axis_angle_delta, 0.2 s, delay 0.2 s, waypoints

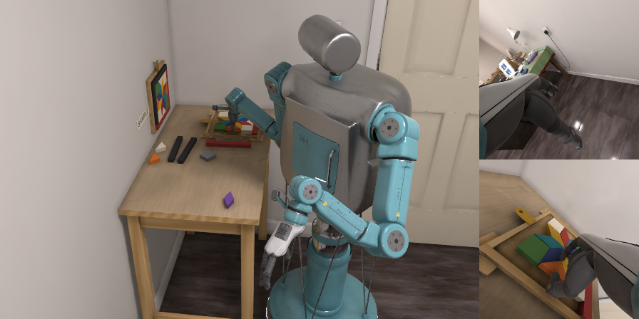R -16 -626 29, 2 -4 -100, -69 -72 2, 18, tips 17 24 107, 17 69 108, 6 45 63. L 507 242 149, 0 0 -100, -95 -31 0, 96, tips 15 12 123, 21 -106 124, 4 -106 125. Base. Camera 1147 914 1052, -52 -67 -53, -79 62 0

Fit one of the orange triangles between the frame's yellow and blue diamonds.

right position: -0.2 -0.1 -0.5; rotation: 0.88 0.29 -0.37 0.4; gripper: 1.8; thumb: 0.0 -0.1 0.0; index: 0.0 0.1 0.0; middle: 0.0 0.0 0.0
left position: 0.0 0.0 0.0; rotation: 0.98 0.15 0.08 0.3
base: -0.1 0.0 0.0
